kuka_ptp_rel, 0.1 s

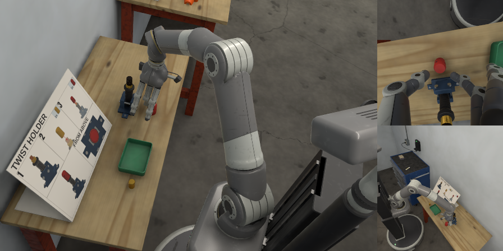R joints 42 34 4 91 -20 64 -146, 520 -378 896, 0 0 -100, -1 100 0, 48, tips 0 -37 176, 30 111 168, 0 35 178, -30 115 165. Torso joints 685. Base. Camera 172 522 1917, 12 -63 -77, -92 -37 15

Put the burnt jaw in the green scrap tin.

PTP_REL {A1 -0.62, A2 -0.30, A3 0.22, A4 -2.31, A5 -1.09, A6 3.12, A7 -0.96}
GRIP(49.7)
SET_index({index_x 0.0, index_y 3.6, index_z -3.5})
SET_ring({ring_x 0.0, ring_y 2.5, ring_z -2.2})
